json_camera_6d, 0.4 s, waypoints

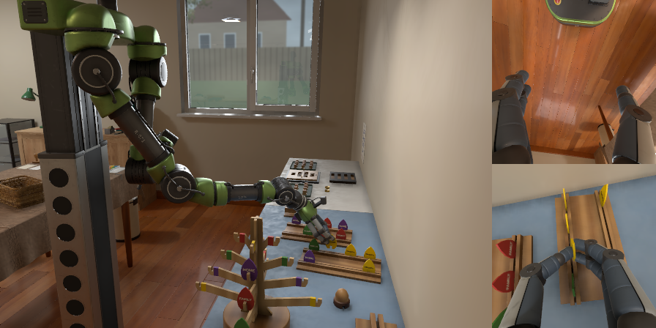R 282 252 1262, 61 78 -10, -37 18 -91, 0, tips 0 -7 143, 12 6 146, -12 6 146. L -426 107 1727, 0 97 24, -100 -1 4, 126, tips 0 75 145, 12 -74 147, -12 -74 147. Base. Camera 1404, 0 -97 -24
{"right": {"position": [0.282, 0.252, 1.262], "rotation": [0.696, -0.594, -0.403, -0.374, 0.180, -0.910], "gripper": 0.000, "thumb": [0.000, -0.007, 0.143], "index": [0.012, 0.006, 0.146], "middle": [-0.012, 0.006, 0.146]}, "left": {"position": [-0.426, 0.107, 1.727], "rotation": [-0.044, 0.239, -0.970, -0.999, -0.010, 0.043], "gripper": 0.126, "thumb": [0.000, 0.075, 0.145], "index": [0.012, -0.074, 0.147], "middle": [-0.012, -0.074, 0.147]}, "base": [0.000, 0.000, 0.000]}

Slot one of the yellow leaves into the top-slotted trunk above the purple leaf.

{"right": {"position": [0.235, 0.205, 1.177], "rotation": [0.695, -0.594, -0.405, -0.365, 0.194, -0.911], "gripper": 0.000, "thumb": [0.000, 0.020, 0.124], "index": [0.012, -0.020, 0.131], "middle": [-0.012, -0.018, 0.132]}, "left": {"position": [-0.426, 0.107, 1.727], "rotation": [-0.044, 0.238, -0.970, -0.999, -0.010, 0.043], "gripper": 0.126, "thumb": [0.000, 0.075, 0.145], "index": [0.012, -0.074, 0.147], "middle": [-0.012, -0.074, 0.147]}, "base": [0.000, 0.000, 0.000]}
